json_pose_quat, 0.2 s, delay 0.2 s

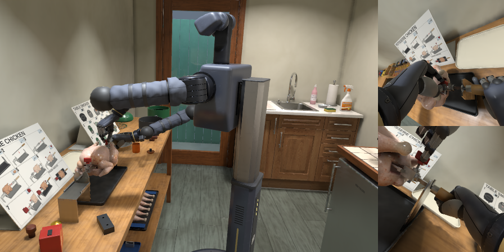R 605 130 76, 39 45 -80, 66 47 59, 0, tips 43 77 90, 19 38 69, 5 36 68, -10 34 62, -21 32 59. L 542 212 177, -5 4 -100, -56 -83 -1, 0, tips 16 -38 124, 16 -55 125, 6 -46 63, -10 -43 56, -22 -42 51. Base. Camera -395 1115 613, 45 -85 -27, -88 -48 4
{"right": {"position": [0.605, 0.130, 0.076], "rotation": [0.081, 0.414, 0.854, 0.305], "gripper": 0.000, "thumb": [0.043, 0.077, 0.090], "index": [0.019, 0.038, 0.069], "middle": [0.005, 0.036, 0.068], "ring": [-0.010, 0.034, 0.062], "little": [-0.021, 0.032, 0.059]}, "left": {"position": [0.542, 0.212, 0.177], "rotation": [0.012, -0.955, 0.294, 0.028], "gripper": 0.000, "thumb": [0.016, -0.038, 0.124], "index": [0.016, -0.055, 0.125], "middle": [0.006, -0.046, 0.063], "ring": [-0.010, -0.043, 0.056], "little": [-0.022, -0.042, 0.051]}, "base": [0.000, 0.000, 0.000]}

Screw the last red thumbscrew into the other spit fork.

{"right": {"position": [0.604, 0.131, 0.079], "rotation": [0.057, 0.413, 0.849, 0.326], "thumb": [0.040, 0.085, 0.080], "index": [0.020, 0.038, 0.061], "middle": [0.004, 0.040, 0.065], "ring": [-0.010, 0.037, 0.061], "little": [-0.019, 0.035, 0.056]}, "left": {"position": [0.542, 0.212, 0.176], "rotation": [0.014, -0.851, 0.524, 0.021], "thumb": [0.021, -0.067, 0.111], "index": [0.022, -0.026, 0.111], "middle": [0.006, -0.045, 0.064]}}
